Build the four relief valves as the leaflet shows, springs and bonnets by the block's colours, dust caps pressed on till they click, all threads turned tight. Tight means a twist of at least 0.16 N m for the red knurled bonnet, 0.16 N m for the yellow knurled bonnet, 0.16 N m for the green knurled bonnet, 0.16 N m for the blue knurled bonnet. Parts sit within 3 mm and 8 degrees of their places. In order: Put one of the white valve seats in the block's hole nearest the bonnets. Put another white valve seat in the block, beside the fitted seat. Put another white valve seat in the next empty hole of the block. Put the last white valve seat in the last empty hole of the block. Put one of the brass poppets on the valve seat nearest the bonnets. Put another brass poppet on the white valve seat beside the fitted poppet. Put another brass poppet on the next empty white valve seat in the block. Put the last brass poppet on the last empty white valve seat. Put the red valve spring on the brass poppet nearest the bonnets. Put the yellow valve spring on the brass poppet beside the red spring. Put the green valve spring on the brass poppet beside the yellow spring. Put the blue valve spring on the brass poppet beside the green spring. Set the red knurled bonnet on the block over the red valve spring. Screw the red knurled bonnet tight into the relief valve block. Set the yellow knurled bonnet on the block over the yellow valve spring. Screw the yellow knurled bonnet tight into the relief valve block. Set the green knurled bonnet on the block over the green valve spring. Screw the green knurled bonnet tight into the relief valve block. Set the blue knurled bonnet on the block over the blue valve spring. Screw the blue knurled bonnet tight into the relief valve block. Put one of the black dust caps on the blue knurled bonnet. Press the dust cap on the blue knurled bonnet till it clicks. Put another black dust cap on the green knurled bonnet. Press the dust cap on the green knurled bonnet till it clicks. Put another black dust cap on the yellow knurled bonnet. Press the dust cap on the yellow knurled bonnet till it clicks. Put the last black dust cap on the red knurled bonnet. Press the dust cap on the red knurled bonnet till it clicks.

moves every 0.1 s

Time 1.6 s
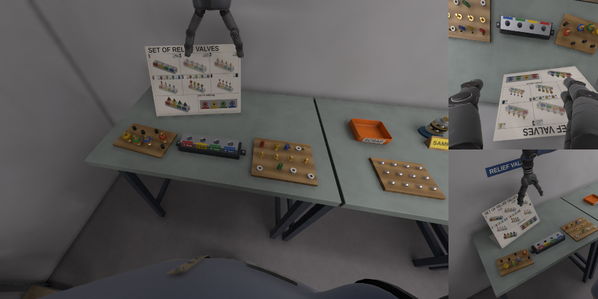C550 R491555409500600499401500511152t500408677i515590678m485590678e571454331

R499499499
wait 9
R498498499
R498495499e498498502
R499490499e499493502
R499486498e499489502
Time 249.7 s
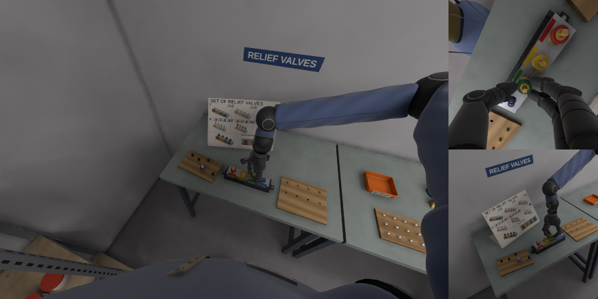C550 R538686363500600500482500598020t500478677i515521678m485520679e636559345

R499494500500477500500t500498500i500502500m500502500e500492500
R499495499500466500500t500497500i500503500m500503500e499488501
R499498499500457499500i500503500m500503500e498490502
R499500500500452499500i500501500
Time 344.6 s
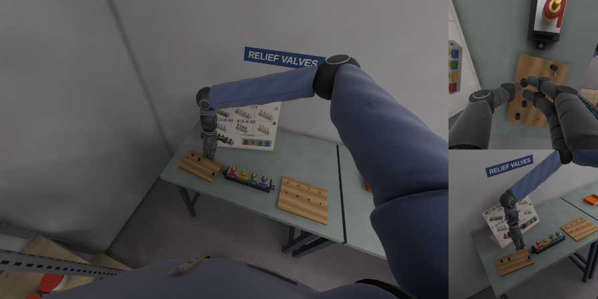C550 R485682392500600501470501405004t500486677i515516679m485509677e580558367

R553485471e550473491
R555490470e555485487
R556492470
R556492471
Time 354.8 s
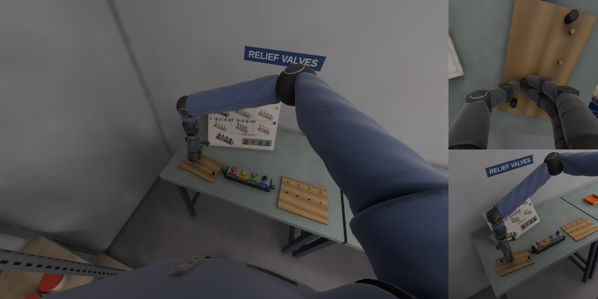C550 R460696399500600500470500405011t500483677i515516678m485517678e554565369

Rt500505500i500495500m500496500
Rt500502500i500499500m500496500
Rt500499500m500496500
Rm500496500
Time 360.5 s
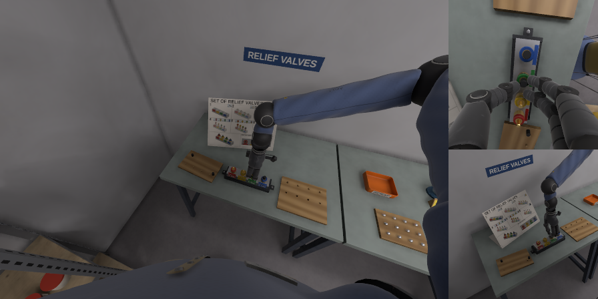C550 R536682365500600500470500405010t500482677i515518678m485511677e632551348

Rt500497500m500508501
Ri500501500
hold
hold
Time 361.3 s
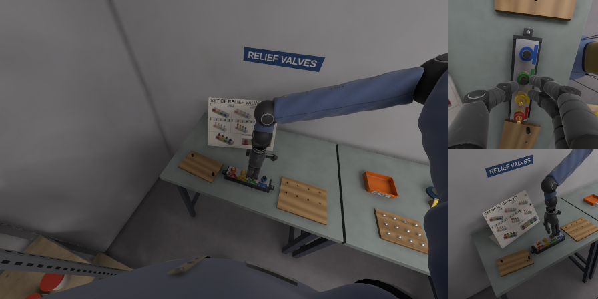C550 R536679365500600500470500405018t500479677i515520678m485520678e632549348

R499487496
R499491490
R499496486
R499500486
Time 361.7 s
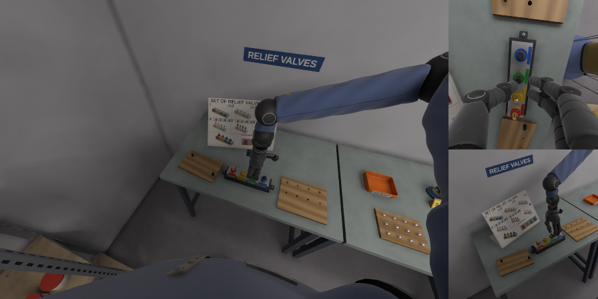C550 R536676361500600500470500405018t500479677i515520678m485520678e633547347

R499503488
R499505494e502502499
R499506498
R498506500
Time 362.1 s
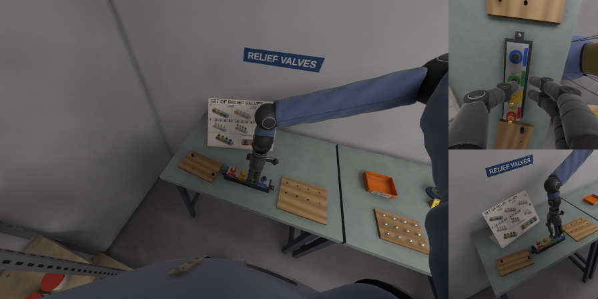C550 R536679359500600500470500405018t500479676i515520678m485520678e633549348

R498506499
R498508498
R498509498
Rt500498502
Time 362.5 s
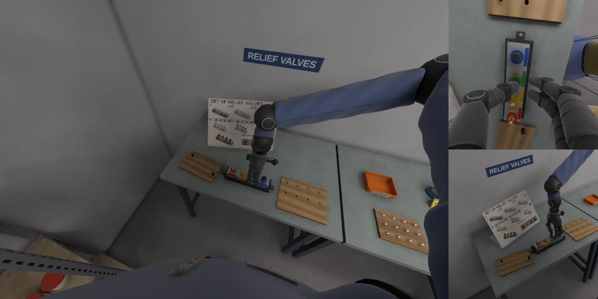C550 R536680360501600502470502405017t500480675i515520678m485520678e633550348

hold
R498508497498500501500t500497503
hold
R497503498t500496503
R495496499
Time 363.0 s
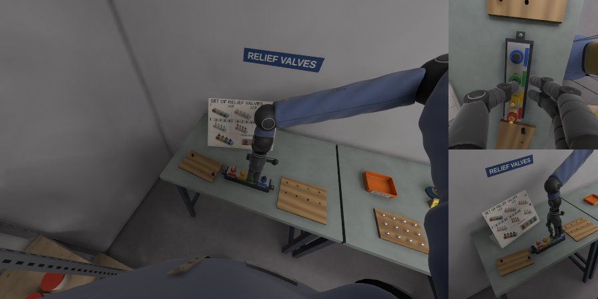C550 R536680360501600502469502405017t500480676i515520678m485520678e633549348

R485492505t500496502
R471490514t500498501
R458493522t500501499e462497521
R449501526
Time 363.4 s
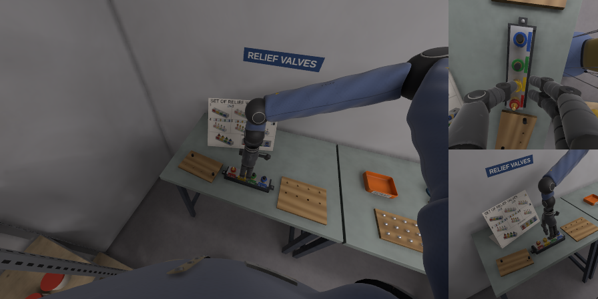C550 R525676365500600500470500405020t500477678i515520678m485520678e623547353

R446507528
R446509529t500501499
R447510529e448511520
R446510528
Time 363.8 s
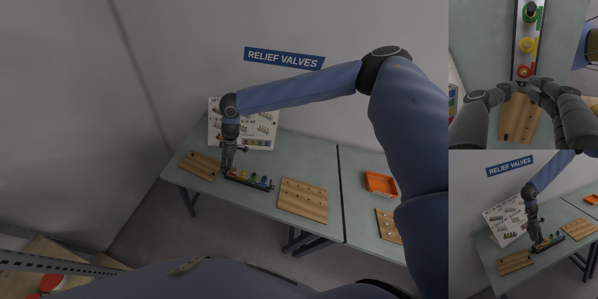C550 R503680377500600499470499405018t500479677i515520678m485520678e600551363

R446509529
R446510529
R446509529e444512510
R446510529e444509507
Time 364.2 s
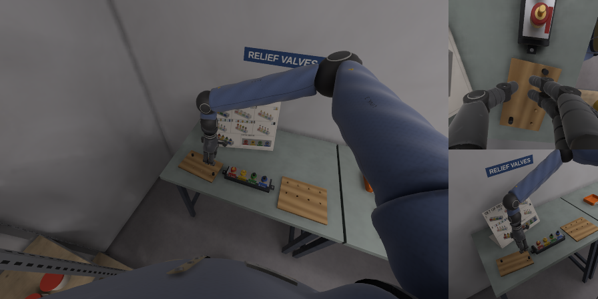C550 R480685390500600499470499405018t500479676i515520678m485520678e577556368

R448509528
R450509527
R455508524
R463507519
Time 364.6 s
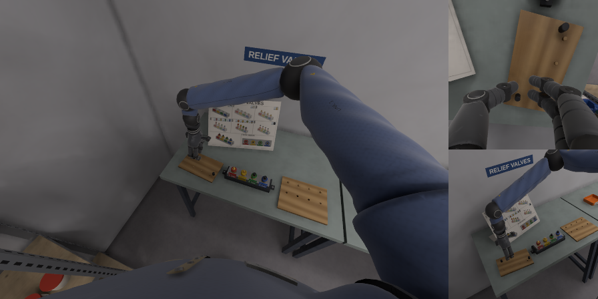C550 R460689401500600499470499405018t500479676i515520678m485520678e554560369

R472504515
R481503510
R488502506
R493501503
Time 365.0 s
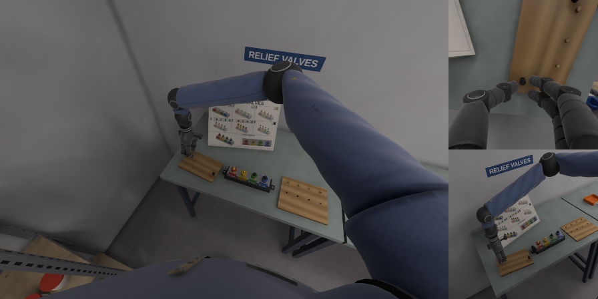C550 R450691406500600500470500405018t500479676i515520678m485520678e543563368

R496499502
R499499500
R500499499
hold
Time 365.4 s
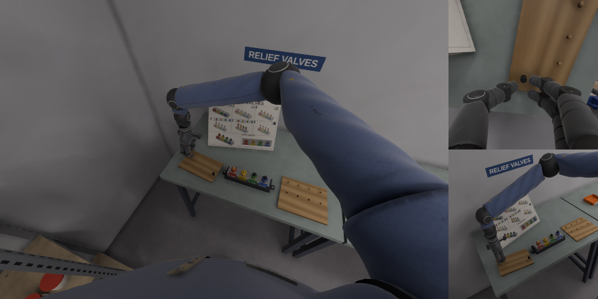C550 R449691407500600500470500405018t500479676i515520678m485520678e542563368

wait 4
R500499499
hold
hold
R500505499
R500511498
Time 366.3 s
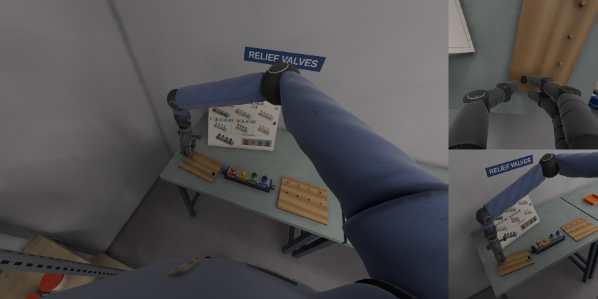C550 R449693407500600500470500405018t500479676i515520678m485520678e542563368

R500512498
R500509499
hold
R500501499
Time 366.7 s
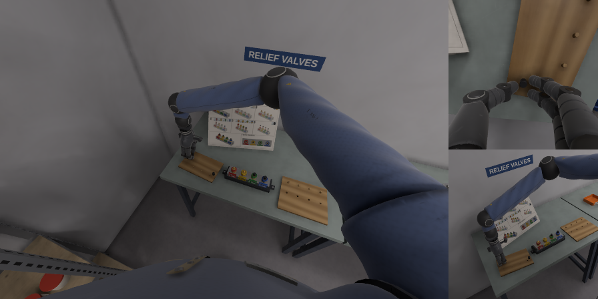C550 R450696407500600500470500405018t500479676i515520678m485520678e541566367

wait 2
Rt500504500i500494500m500495500
hold
Rt500504500i500494500m500495500
Rt500504500i500494500m500495500
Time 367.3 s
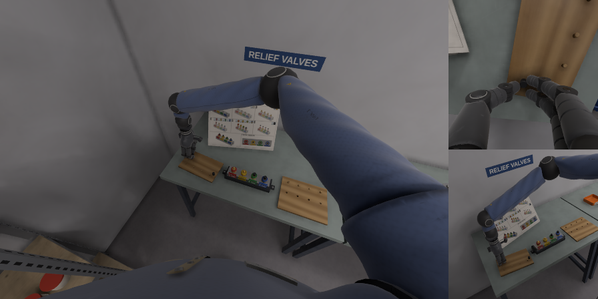C550 R450696407500600500470500405010t500482676i515515678m485515678e541566367

Rt500502500i500498500m500495500
Rt500499500i500499499m500495500
Rm500494500
Rt500503499i500496499m500499499
